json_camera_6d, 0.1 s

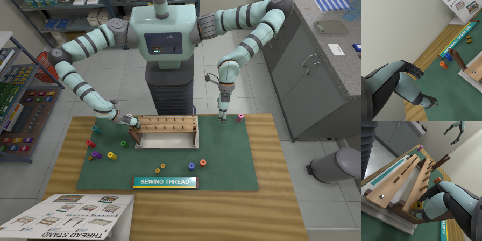R -240 36 877, 6 48 88, 98 14 -14, 11, tips 13 23 104, 14 54 105, 5 38 53. L 178 -34 743, 5 48 88, 2 -88 48, 61, tips 13 -3 105, 18 -76 105, 4 -76 105. Base. Camera 913, -5 -48 -88
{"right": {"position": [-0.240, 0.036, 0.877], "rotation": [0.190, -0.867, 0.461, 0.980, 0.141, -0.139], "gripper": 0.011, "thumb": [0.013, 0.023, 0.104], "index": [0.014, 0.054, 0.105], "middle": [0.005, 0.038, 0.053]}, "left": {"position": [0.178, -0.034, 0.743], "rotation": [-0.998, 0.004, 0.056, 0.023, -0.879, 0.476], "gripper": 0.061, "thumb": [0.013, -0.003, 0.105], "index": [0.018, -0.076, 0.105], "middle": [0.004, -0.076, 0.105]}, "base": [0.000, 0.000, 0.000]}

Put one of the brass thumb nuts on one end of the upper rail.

{"right": {"position": [-0.240, 0.036, 0.877], "rotation": [0.186, -0.868, 0.461, 0.981, 0.138, -0.137], "gripper": 0.012, "thumb": [0.013, 0.022, 0.104], "index": [0.014, 0.055, 0.105], "middle": [0.005, 0.038, 0.053]}, "left": {"position": [0.178, -0.034, 0.744], "rotation": [-0.998, 0.004, 0.057, 0.023, -0.879, 0.476], "gripper": 0.062, "thumb": [0.013, -0.002, 0.105], "index": [0.018, -0.076, 0.105], "middle": [0.004, -0.076, 0.105]}, "base": [0.000, 0.000, 0.000]}
